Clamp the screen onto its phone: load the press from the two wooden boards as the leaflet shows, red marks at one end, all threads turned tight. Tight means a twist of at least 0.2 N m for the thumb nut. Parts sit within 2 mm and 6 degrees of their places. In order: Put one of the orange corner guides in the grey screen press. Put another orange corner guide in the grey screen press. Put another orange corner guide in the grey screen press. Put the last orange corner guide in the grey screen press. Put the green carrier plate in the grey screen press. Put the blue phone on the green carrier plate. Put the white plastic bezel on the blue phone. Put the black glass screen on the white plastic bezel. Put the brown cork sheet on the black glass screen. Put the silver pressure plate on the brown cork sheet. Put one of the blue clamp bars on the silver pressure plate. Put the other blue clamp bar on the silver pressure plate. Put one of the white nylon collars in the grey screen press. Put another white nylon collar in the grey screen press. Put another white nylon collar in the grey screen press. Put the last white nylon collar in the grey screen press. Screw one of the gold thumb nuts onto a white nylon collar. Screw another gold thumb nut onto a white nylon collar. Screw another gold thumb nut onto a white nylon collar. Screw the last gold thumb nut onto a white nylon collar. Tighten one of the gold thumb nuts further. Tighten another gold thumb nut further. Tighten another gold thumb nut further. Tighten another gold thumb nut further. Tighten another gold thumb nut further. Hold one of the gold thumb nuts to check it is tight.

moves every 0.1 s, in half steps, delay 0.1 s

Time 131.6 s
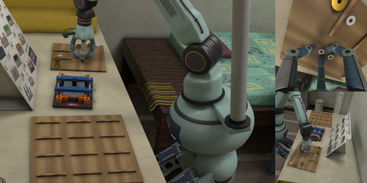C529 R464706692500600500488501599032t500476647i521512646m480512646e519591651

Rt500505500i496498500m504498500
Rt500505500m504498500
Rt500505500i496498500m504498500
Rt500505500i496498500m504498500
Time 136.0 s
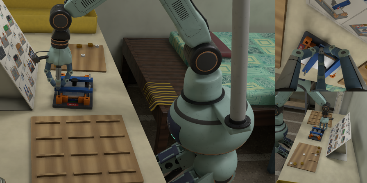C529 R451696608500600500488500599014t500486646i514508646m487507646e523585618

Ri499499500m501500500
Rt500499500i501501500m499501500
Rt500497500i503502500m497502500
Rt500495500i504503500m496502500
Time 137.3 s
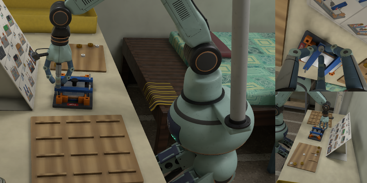C529 R451692608500600500488500599025t500479647i518510647m482511647e524585618

R506464544
R508480576
R513494605
R517500621
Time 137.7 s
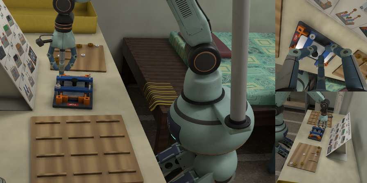C529 R453685621500600499488501599025t500479647i518510647m482511647e529581622

R517502629
R516504630
R517508631
R517512631
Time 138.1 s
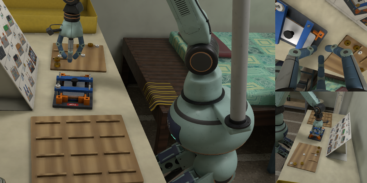C529 R457686649500600499488501599025t500479647i518510647m482511647e530580629

R516516630
R517520631
R516522627
R515524622
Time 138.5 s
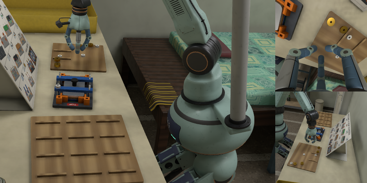C529 R460689677500600499488501599025t500479647i518510647m482511647e527583639

R514526614
R511530587
R507532553
R502522525
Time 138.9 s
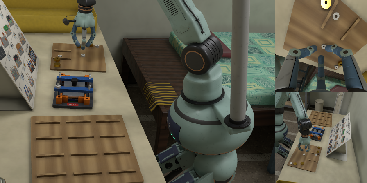C529 R463695699500600499488501599025t500479647i518510647m482511647e523589651

R500508507
R500500500502500499500
hold
hold
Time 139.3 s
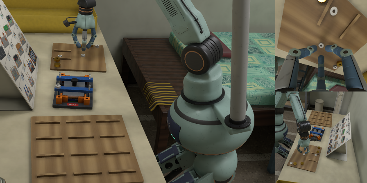C529 R464697701500600500488500599025t500479647i518510647m482511647e521591654

R499526498
R499550498
R500546500
R500530500
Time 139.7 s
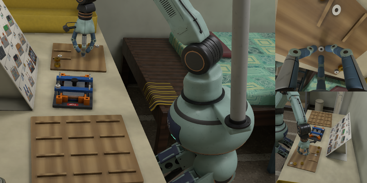C529 R464704701500600499488501599025t500479647i518510647m482511647e519593655

R500512500
hold
Rt500499500
hold
Rt500504500i496498500m504498500
hold
Rt500505500i496498500m504498500
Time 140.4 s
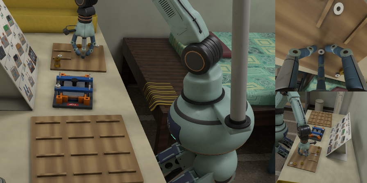C529 R463706701500600500488500599024t500480646i517510646m482510646e518594655

Rt500505500i496498500m504497500
Rt500505500i496498500m504498500
Rt500503500i496498500m504497500
Rt500502499i497498498m503498498
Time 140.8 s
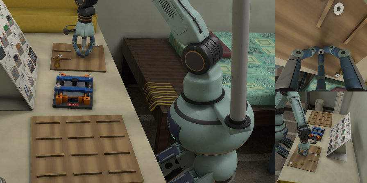C529 R463706701500600500488500599014t500485647i513508647m486508647e518594655

Rt500502498i497498497
Ri497498498m503498498
hold
R500498500i497499499
R502472499
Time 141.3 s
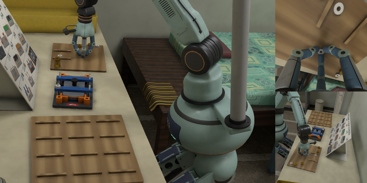C529 R463706701500600500488500599014t500485646i513507646m487508646e518594655

R501444494
R504438478
R509450456
R513462423
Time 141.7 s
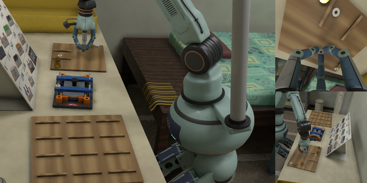C529 R464697699500600500488500599014t500485646i513508646m486508647e522590652

R517472394
R521476377
R522476369
R522480369
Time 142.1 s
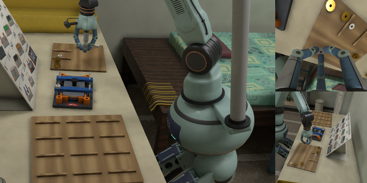C529 R467690677500600500488500599014t500485646i513508646m486508647e531581639

R523484366
R523488366i498498498
R522492369
R522496364
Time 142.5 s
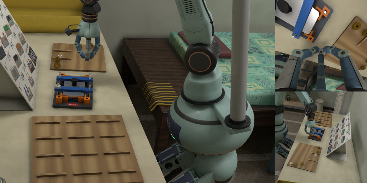C529 R472686649500600501488499599014t500485646i513507646m486508647e542575628

R523498366
R521502377
R517506397
R511522430
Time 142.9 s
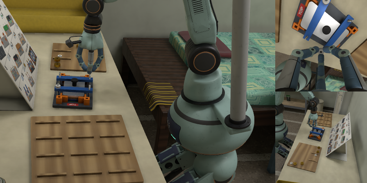C529 R477685620500600501488499599014t500485646i513507646m487508646e548572623

R506534459
R500524483
R500510493498500501500
hold
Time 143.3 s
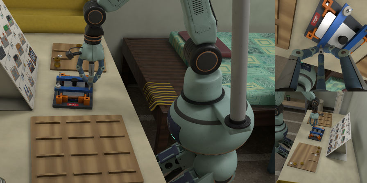C529 R479690610501600501488499599014t500485646i513507646m487508646e546573621

hold
R499500503
R499504503
R501516502i498499500m504498498
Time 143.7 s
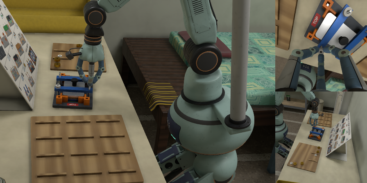C529 R479691610500600500488500599014t500485646i513507646m487508646e546573621

R500528500
R499524498
R500514500
R500506500
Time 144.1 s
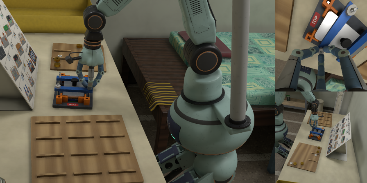C529 R479695610500600500488500599014t500485646i513507646m487508646e543574620

hold
R500500500
hold
Rm502499499
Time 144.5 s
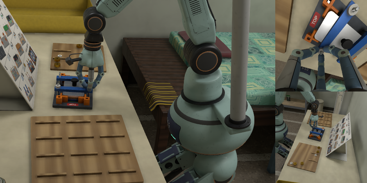C529 R479696610500600500488500599014t500485646i513507647m487508646e542575620

Rt500501500i499500500m501500500
Rt500499500i501501500m499501500
Rt500497500i503502500m497501500
Rt500495500i504502500m496502500
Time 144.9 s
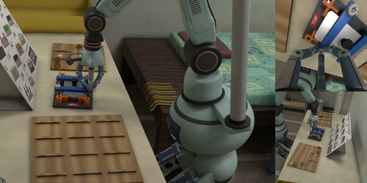C529 R479696610500600500488500599016t500484646i514508647m486509647e542575620

Ri504502500
Rt500497500
hold
Rt500499500m499500500
R500498500
R500494500
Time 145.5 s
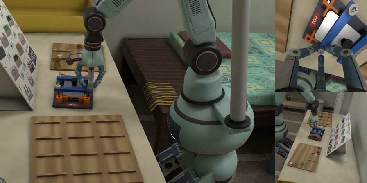C529 R479696610500600500488500599025t500479646i518510647m483510647e542575620

R499472503
R500450507
R501452523500504500500
R500466543500506500500
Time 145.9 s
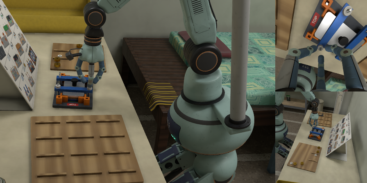C529 R479690611500600500488500599026t500479646i518510647m482510647e546573621

R497482574500508500500
R496494602500512500500
R496500619502516499500
R497502628502516499500
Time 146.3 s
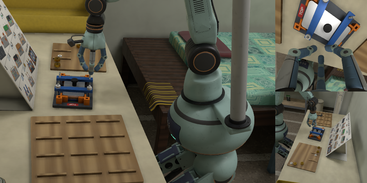C529 R479685626499600499495501600026t500479646i518510647m482510647e550572623

R497504630502516499500
R498506629502516499500
R497508630502516499500
R497510630503516501500
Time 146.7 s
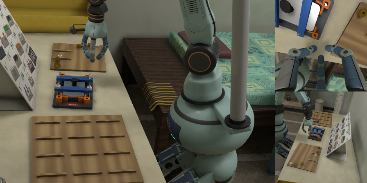C529 R478686654500600499507501600026t500479646i518510647m482510647e544574628

R498514632503516501500
R498514632504516499500
R498516632503516498500
R498518629502516499500
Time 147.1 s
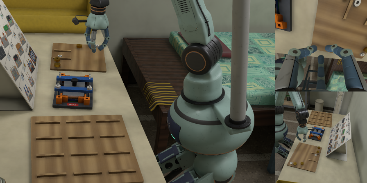C529 R478688682500600499519501598026t500479646i518510647m482510647e536578639

R497518628503516501500
R496518629503516501500
R496518626503516501500
R498518618503514501500
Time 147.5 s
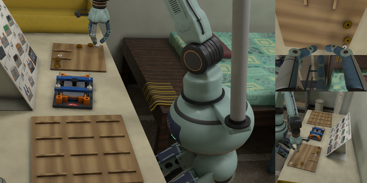C529 R477691710500600499531501595026t500479646i518510647m482510647e528586655

R499524588503512501500
R499530556503508501500
R497520528
hold
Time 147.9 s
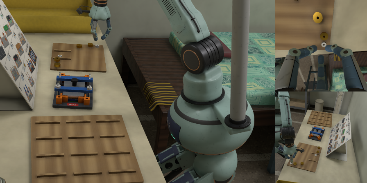C529 R477696730500600499539500592026t500479646i518510647m482510647e524595668

hold
R502500499500500500500
hold
R500506500
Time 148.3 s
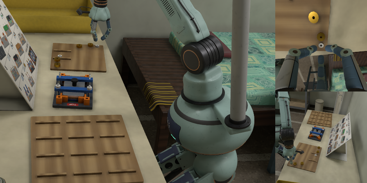C529 R477697731500600500539500592026t500479646i518510647m482510647e524596669

R497526499
R497546499
R500544500
R500530500
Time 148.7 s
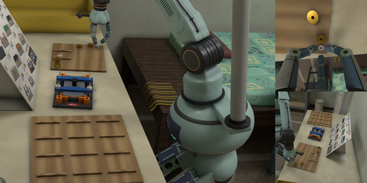C529 R476702731500600500539500592026t500479646i518510647m482510647e523598670

R500512500
hold
hold
Rt500504500i496498500m504498500
hold
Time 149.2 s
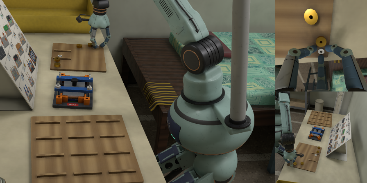C529 R476706731500600500539500592025t500479646i518510647m482510646e522600671

Rt500504500i496498500m504498500
Rt500504500i496498500m504498500
Rt500504500i496498500m504498500
Rt500504500i496498500m504498500
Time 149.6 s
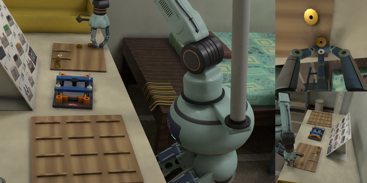C529 R476706731500600500539500592016t500484646i514508647m486508646e522600671

Rt500501499i497499499m502499499
Rt500502499i496498498m503498498
hold
Rt500502499
R502488499i497498498
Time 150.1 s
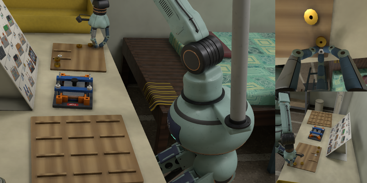C529 R476706731500600500539500592014t500485647i513508647m487507646e522600671

R502458499
R497440488
R491448470
R485462442
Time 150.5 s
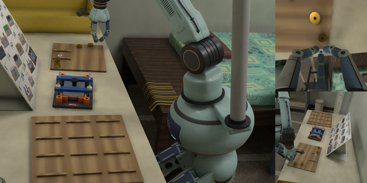C529 R476697729500600500539500592014t500485646i513507646m487507646e524596669

R477476412
R470482388
R466484375
R466484368
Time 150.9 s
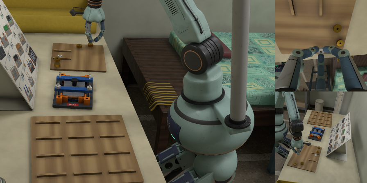C529 R471692709500600501539499592014t500485646i513507646m487507646e525589657

R467486373
R467486373
R466486371
R466486371
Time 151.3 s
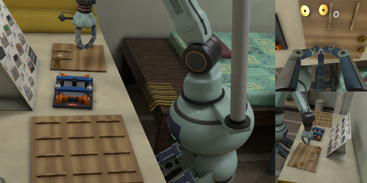C529 R463688680500600501539499592014t500485646i513507646m487507646e528583642

R467488373
R467490373
R467492373
R466494375
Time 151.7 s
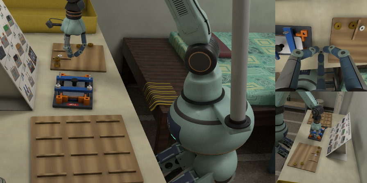C529 R456686652500600501539499592014t500485646i513507646m487507646e529581632

R469500390
R477514416
R486530447i498499499
R493530476
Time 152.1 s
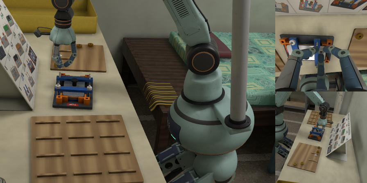C529 R450688631501600501539499592014t500485646i513507646m487507646e526583625

R497516492
hold
R500500500498498501500
hold
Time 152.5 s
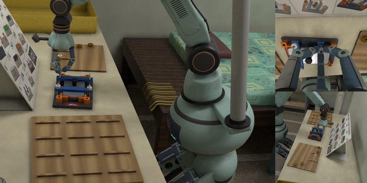C529 R449691629500600500539500592014t500485646i513507646m487507646e524584625

hold
R500508500
R500516500
R500518500
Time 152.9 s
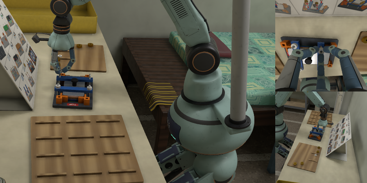C529 R450692629500600500538500592014t500485646i513507646m487507646e524584625

R500516500
R500516500
R499514498
hold
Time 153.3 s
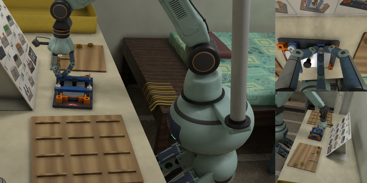C529 R449695629500600500538500592014t500485646i513507646m487507646e522585625

hold
hold
Rt500501499i499499499m502500499
Rt500501500i499500500m501500500
